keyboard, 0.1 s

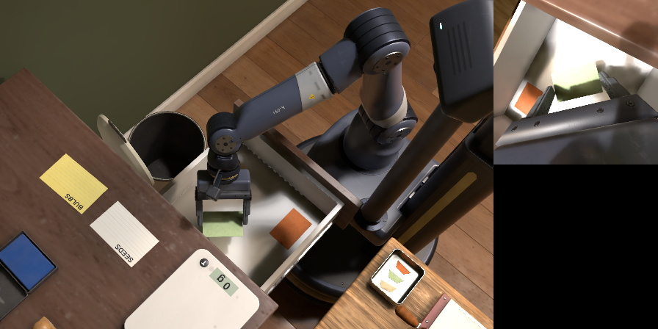R 31 1156 415, 2 87 -49, -100 0 -5, 89. Camera 1897, 7 90 43, 100 -7 0

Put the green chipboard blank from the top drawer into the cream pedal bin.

> a6 r11 w18 e1 x6
